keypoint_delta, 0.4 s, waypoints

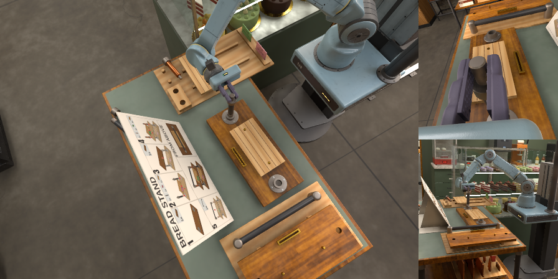R 32 670 364, 49 4 -87, -87 0 -49, 15. Base. Camera 853, -5 95 32, 100 5 0

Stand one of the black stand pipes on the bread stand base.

R501507499487500493513500508 B500500500
